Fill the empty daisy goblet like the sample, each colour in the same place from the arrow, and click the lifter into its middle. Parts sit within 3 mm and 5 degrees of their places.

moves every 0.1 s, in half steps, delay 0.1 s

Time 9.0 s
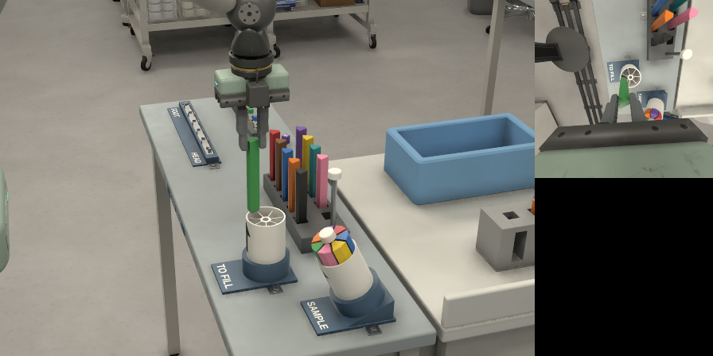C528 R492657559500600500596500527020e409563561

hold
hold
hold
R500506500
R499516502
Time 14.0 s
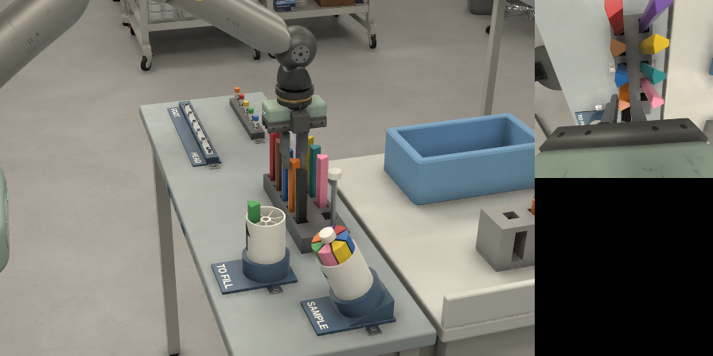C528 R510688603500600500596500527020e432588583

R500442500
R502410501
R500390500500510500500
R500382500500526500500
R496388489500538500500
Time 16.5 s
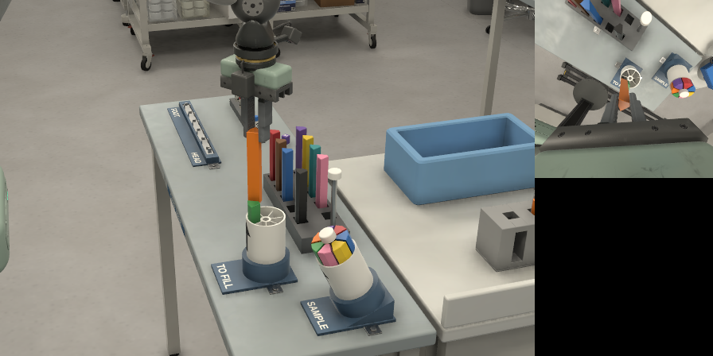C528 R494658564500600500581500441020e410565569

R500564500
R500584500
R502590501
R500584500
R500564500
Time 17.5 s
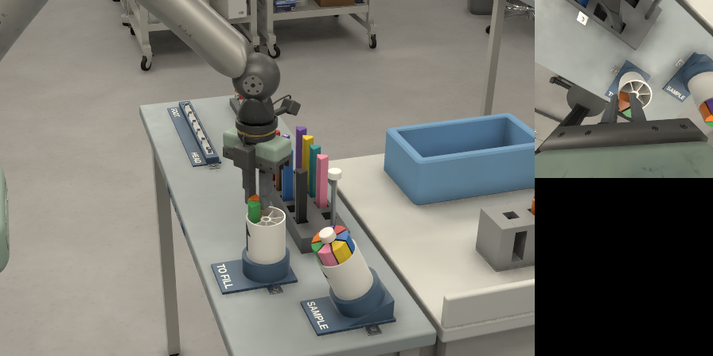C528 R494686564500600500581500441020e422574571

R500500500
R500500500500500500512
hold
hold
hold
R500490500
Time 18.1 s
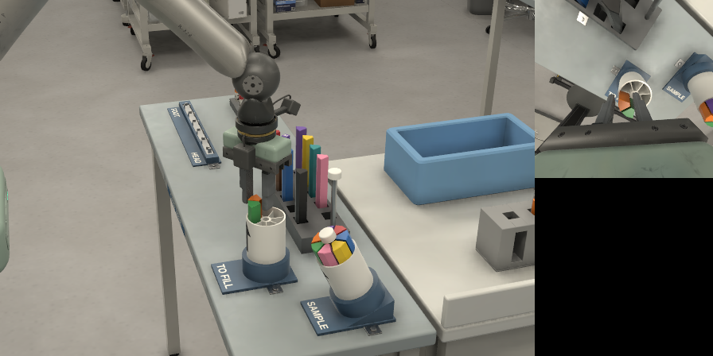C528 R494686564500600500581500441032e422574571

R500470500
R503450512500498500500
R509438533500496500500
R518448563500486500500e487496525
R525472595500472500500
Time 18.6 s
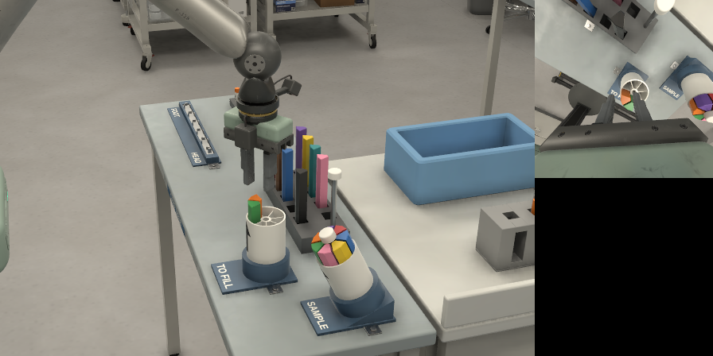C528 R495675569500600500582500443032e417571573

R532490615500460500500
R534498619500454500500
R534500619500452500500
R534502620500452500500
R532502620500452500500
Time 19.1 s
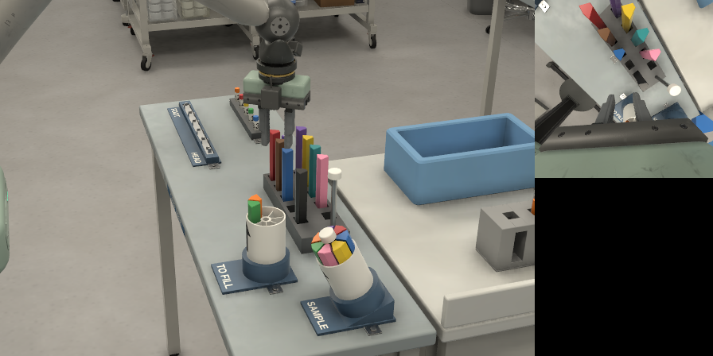C528 R504672601500600500598500480032e424580584

R533500618500452500500
R533506616502454501500
R533516616503458499500
R528536594501468498500
R517562560501484498500
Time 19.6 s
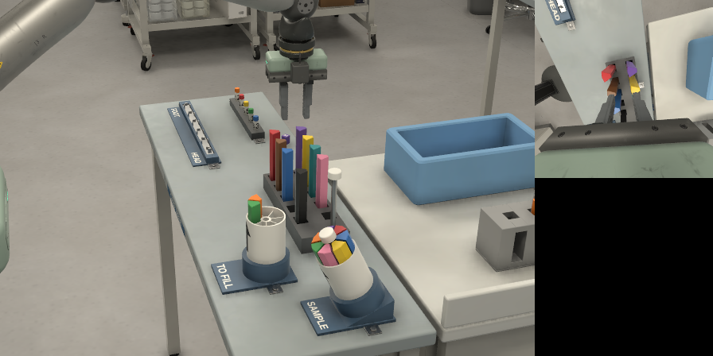C528 R513675633500600500597500523032e434600596

R509566528501494498500
R503550508
R500528500
R501510498
hold
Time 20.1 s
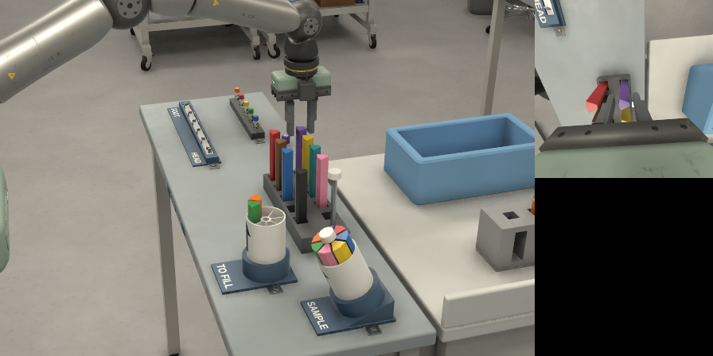C528 R515688639500600500596500528032e437606599

hold
R500500500500500500485
hold
hold
R500500500500500500495
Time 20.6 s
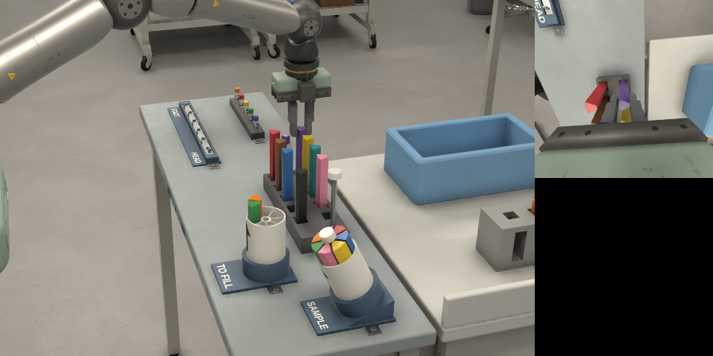C528 R515688639500600500596500528020e437606599

R500496500
R500482500
R500464500
R500432500
R500404500500502500500
R500390500499514502500
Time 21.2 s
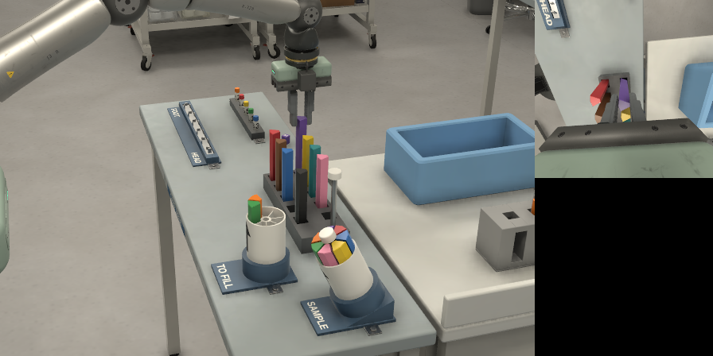C528 R515676639501600500596499528020e435602597

R499390497499526502500
R498398490500542500500
R494406475500556500500
R488434440500566500500e470440478
R480466408500572500500e454414466
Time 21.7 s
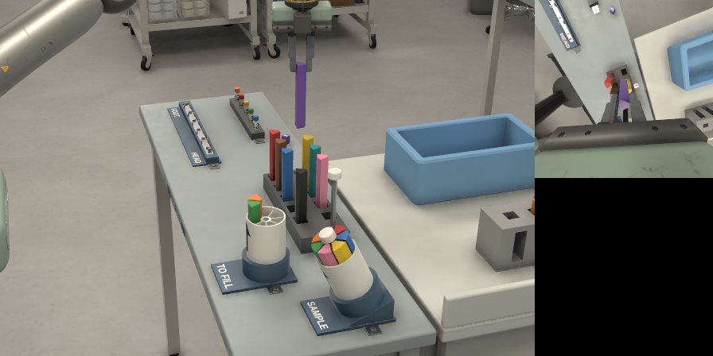C528 R514649634500600500600500490020e431593594

R474484392502574501500
R476496388500576500500
R478500389499576502500
R475500390499574502500
R476500388500574500500
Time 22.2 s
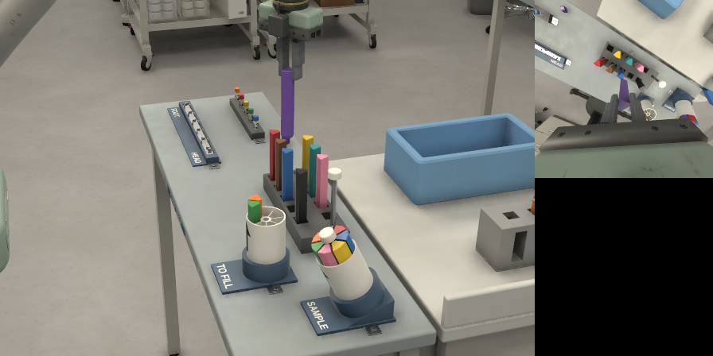C528 R507646604500600501568500427020e419575583

R475498390500574500500
R475500390500570500500
R478504393499560502500
R480510403499542502500
R482518422498522499500
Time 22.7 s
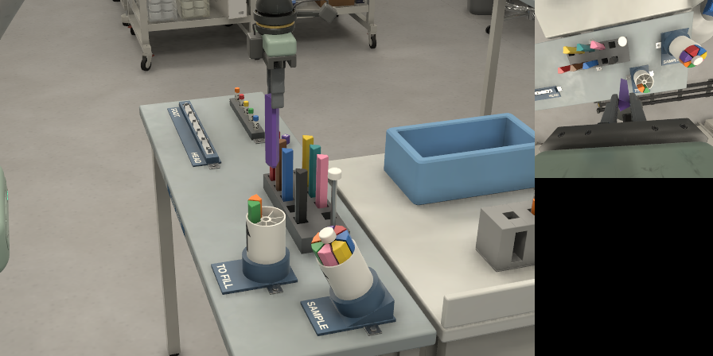C528 R501646574500600501511501401020e412567575

R488524453498510499500
R496522480
R500514496e506506507
R500504500
hold
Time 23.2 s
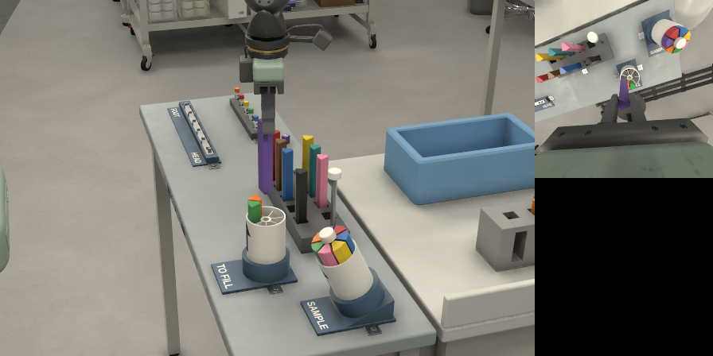C528 R498651565500600500503500400020e412567574

hold
hold
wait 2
R502500501
hold
hold
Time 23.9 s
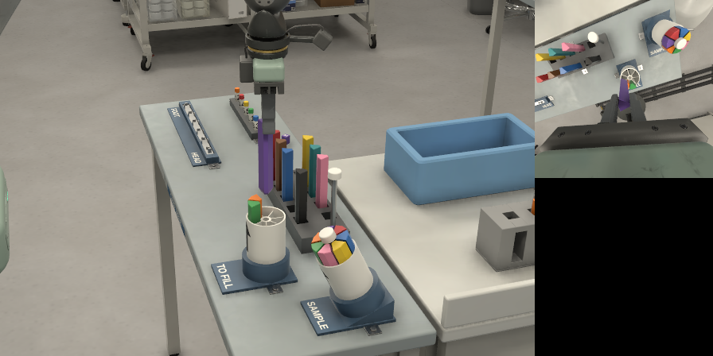C528 R499651565500600500504500400020e412567574

hold
R498508499
R498516499500498500500
R500528500
R500538500
R500546500
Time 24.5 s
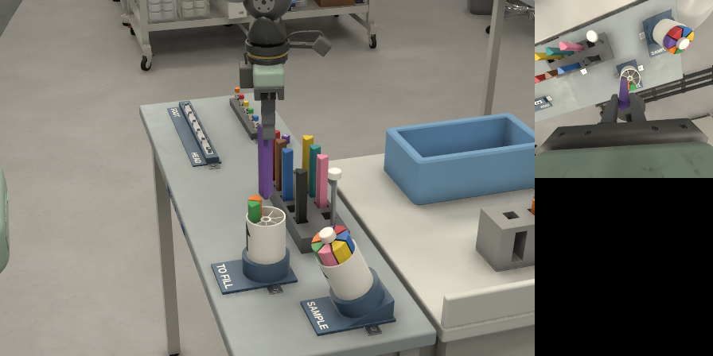C528 R499656565500600500504500400020e414568574

R501554498
R501574498
R500590500
R500590500
R500578500
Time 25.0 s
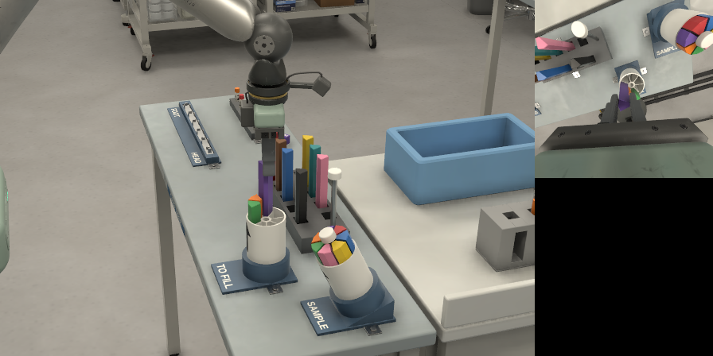C528 R499676565500600500504500400020e421574576

R500554500
R500532500
R500514500
hold
hold
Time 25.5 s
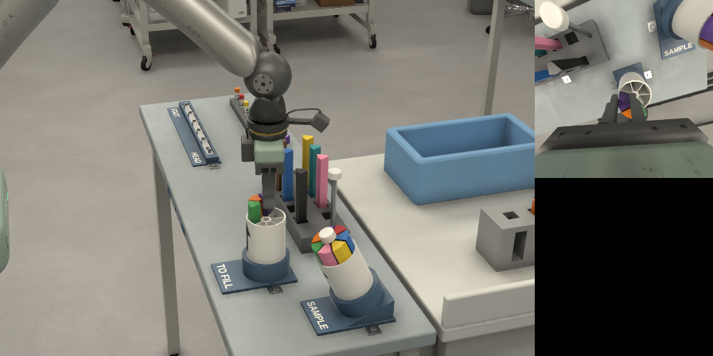C528 R499686565500600500504500400020e424577576

hold
R500500500500500500512
hold
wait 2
R500496500
R500480500
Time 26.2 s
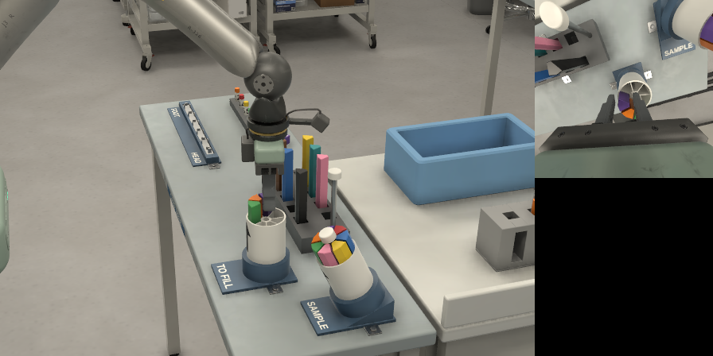C528 R499686565500600500504500400032e424577576

R500460504
R501444522500494500500
R503440547500482500500
R503458580500454500500
R502482602500428500500e493500525
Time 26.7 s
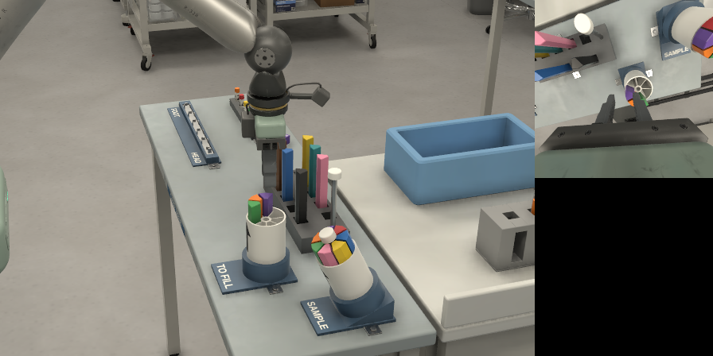C528 R499674573501600500515500401032e419573578

R504496609500414500500e501508527
R504500607499410502500
R505500605500408500500
R504500607500408500500
R503500606500410500500
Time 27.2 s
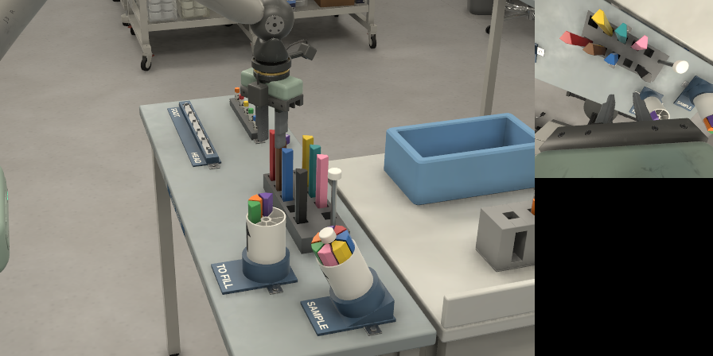C528 R500673606500600500588500453032e421577584

R504502607502410501500
R504510607502414501500
R504524603500422500500
R503550576501448498500
R503568543501476498500
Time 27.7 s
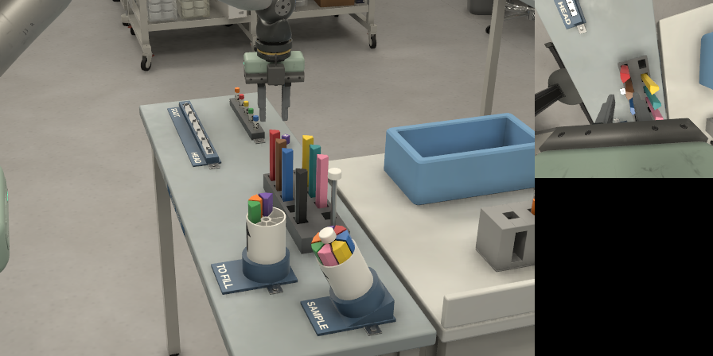C528 R501677631499600500598501522032e427587592

R501560518
R499540506
R499518497
hold
R500500500500500500500
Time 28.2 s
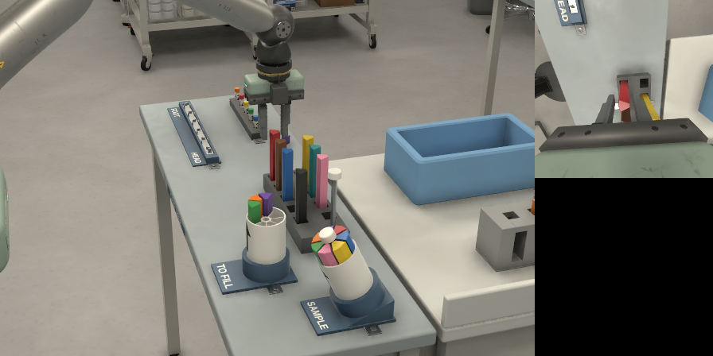C528 R501688635500600500596500527032e430592594

hold
R500500500500500500485
hold
hold
R500500500500500500495
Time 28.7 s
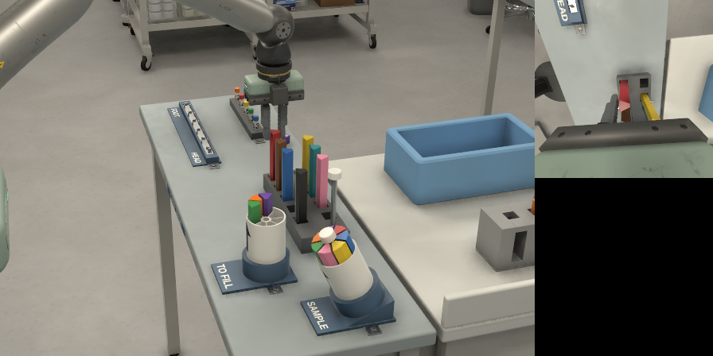C528 R501688635500600500596500527020e430592594

R500496500
R500482500
R500460500
R500428500e482476496
R500400500500504500500e476468496
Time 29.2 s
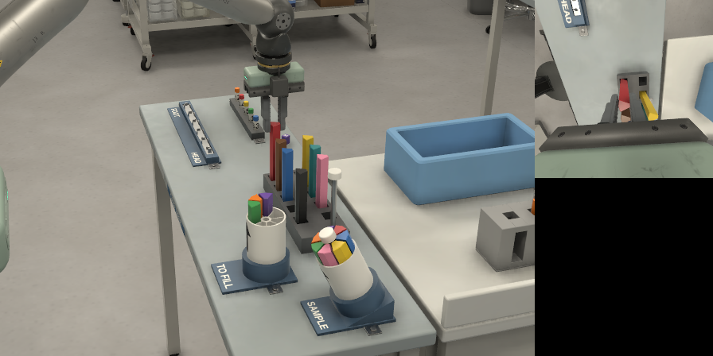C528 R501679635500600500596500527020e427588594

R500386500500524500500
R502386496500548500500
R500398489499568502500
R500416476499582502500
R501444450500586500500
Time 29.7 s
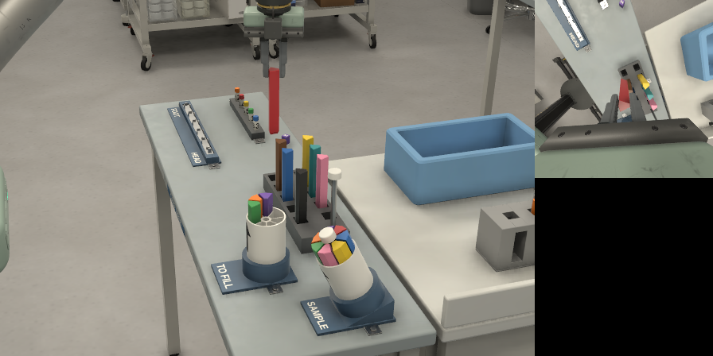C528 R501650632500600500598500478020e421581592

R500468428500588500500
R501486415500588500500
R502496413500588500500
R502498413500588500500
R502500413500588500500
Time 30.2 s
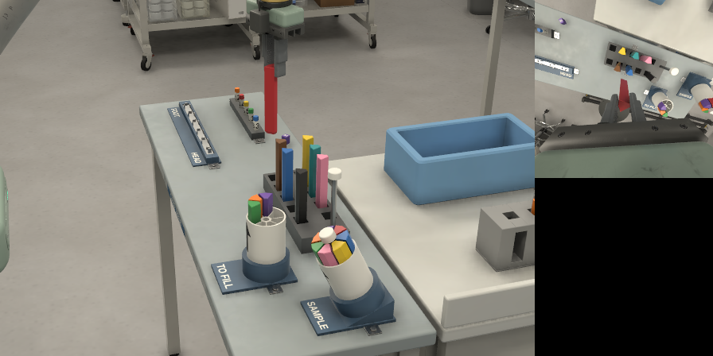C528 R502646610500600500548500412020e415573586

R502502413500588500500
R502500413500588500500e492490490
R502498413500588500500e494494493
R501500415500588500500
R502502409500586500500
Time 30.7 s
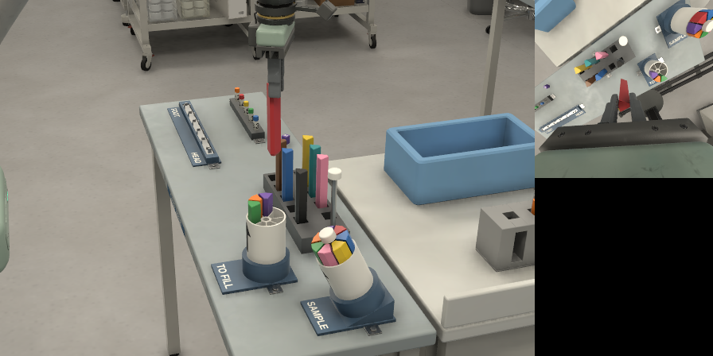C528 R502646586500600500466500406020e413570582

R501502404500582500500
R502508407500562500500
R503518416500538500500
R502524446499518502500
R499524478
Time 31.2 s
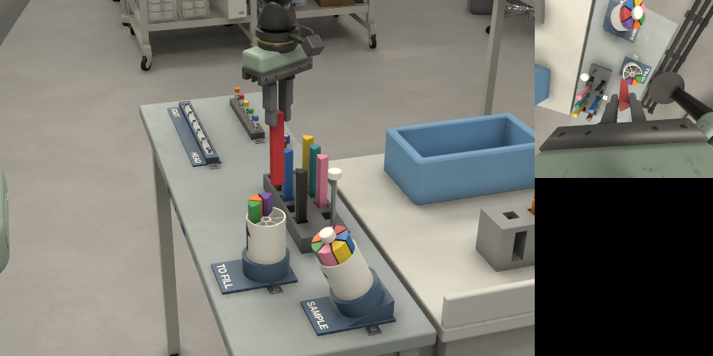C528 R503650563500600500425500434020e416571577

R498516495498500499500
hold
hold
hold
R499508502500502500500
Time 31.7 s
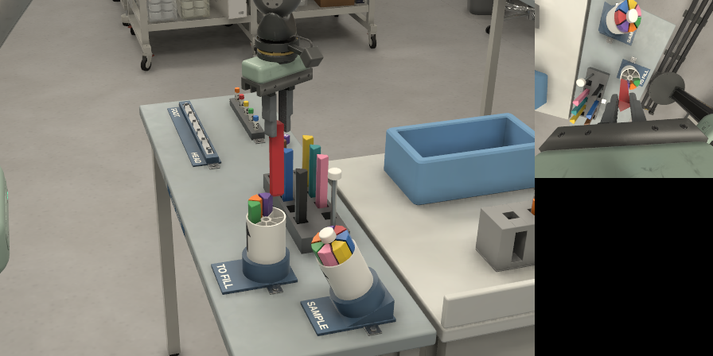C528 R502651562500600500425500434020e416571577

R497516501
R500528500
R500538500
R500548500
R500554500
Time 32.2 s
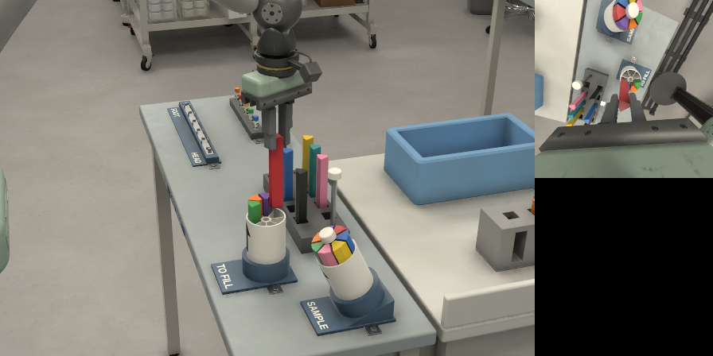C528 R502662563500600500424500435020e418572578

R501572498
R500590500
R500590500
R500578500
R500554500
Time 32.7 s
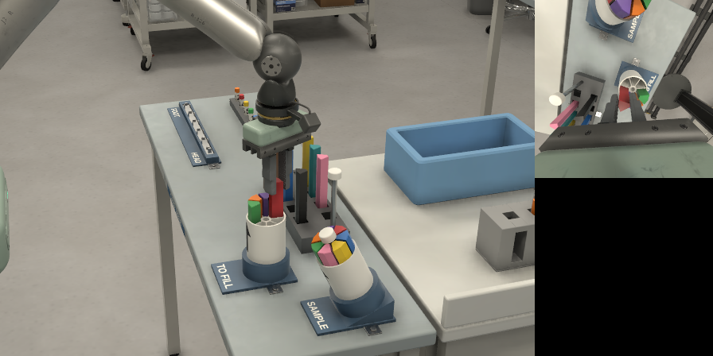C528 R502682562500600500424500435020e425579580

R500532500
R500514500
Re504504506
hold
hold
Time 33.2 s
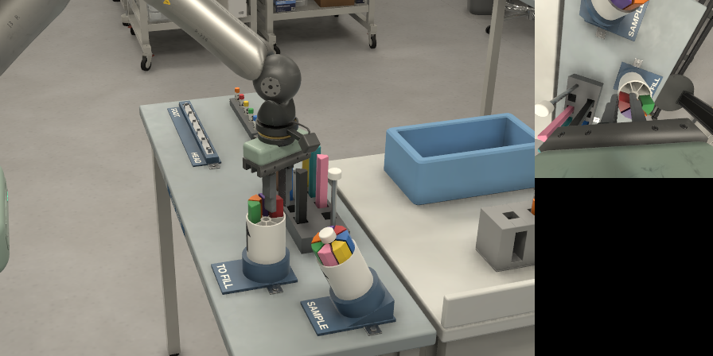C528 R502686562500600500424500435020e427581581

hold
R500500500502500501512
hold
R500500500500500500500
hold
R500498500
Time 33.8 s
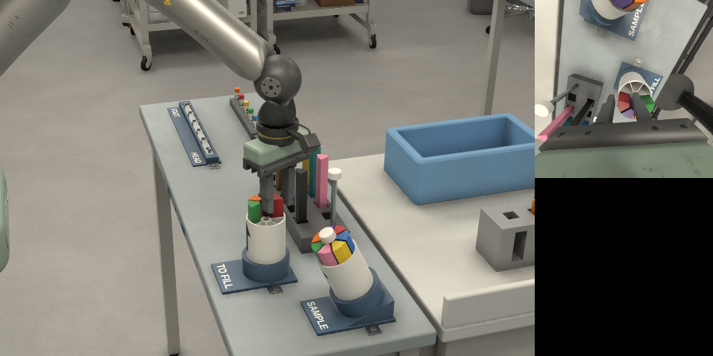C528 R502687563500600500424500435032e427581580

R501482498
R501460503
R501444522500504500500
R505438548500508500500
R509456583500516500500
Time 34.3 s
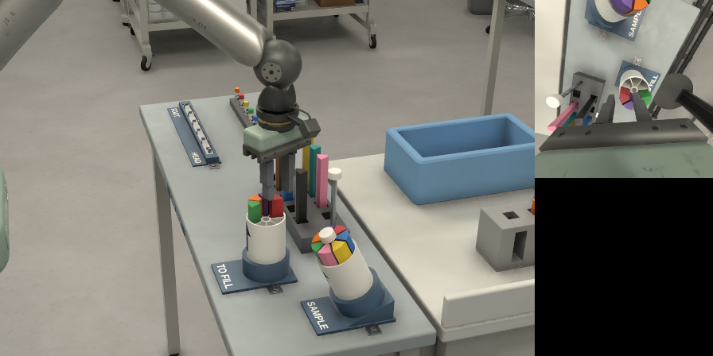C528 R503677566500600500423500437032e422577582

R512480611500526500500
R512496624500532500500
R511500626500534500500
R512508624500534500500
R512520619500530500500
